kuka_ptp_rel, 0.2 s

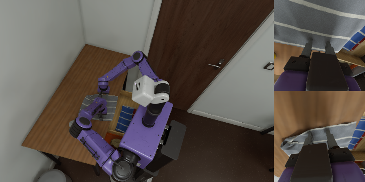R joints 101 46 43 98 78 59 -83, 485 -274 138, 0 0 -100, -91 -41 0, 46. L joints 95 -12 50 78 -58 -60 34, 408 -100 132, 0 0 -100, -91 -41 0, 46. Torso joints 843. Base. Camera 60 375 1365, 13 -56 -82, -90 -41 14

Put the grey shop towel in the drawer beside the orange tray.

R: PTP_REL {A1 -0.15, A2 0.04, A3 -0.02, A4 -0.17, A5 0.03, A6 -0.13, A7 -0.13}
